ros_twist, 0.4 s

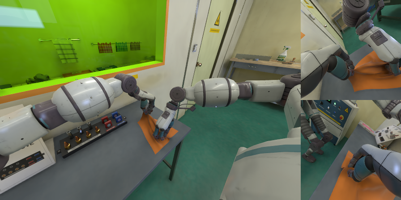R 467 -377 19, 0 0 -100, 0 100 0, 6, tips 23 48 150, 29 73 152, 6 77 153. L 616 -383 106, 0 0 -100, 0 100 0, 0, tips 21 -49 152, 30 -67 154, 6 -66 153. Base. Head -42 32. Camera 230 -60 507, 63 -57 -53, -67 -74 0

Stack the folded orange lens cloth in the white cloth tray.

right_twist: {linear: {x: 0.001, y: -0.001, z: -0.006}, angular: {x: 0.00, y: 0.00, z: 0.00}}
right_gripper: {position: 0.008}
right_thumb: {thumb_x: -0.003, thumb_y: -0.024, thumb_z: 0.010}
right_index: {index_x: 0.003, index_y: 0.011, index_z: 0.005}
right_middle: {middle_x: 0.000, middle_y: 0.002, middle_z: 0.004}
left_twist: {linear: {x: 0.000, y: 0.000, z: 0.000}, angular: {x: 0.00, y: 0.00, z: 0.00}}
left_gripper: {position: 0.000}
left_thumb: {thumb_x: 0.000, thumb_y: 0.000, thumb_z: 0.000}
left_index: {index_x: 0.000, index_y: 0.000, index_z: 0.000}
left_middle: {middle_x: 0.000, middle_y: 0.000, middle_z: 0.000}
cmd_vel: {linear: {x: 0.000, y: 0.000}, angular: {z: 0.000}}
head: {pan: 0.00, tilt: 0.00}
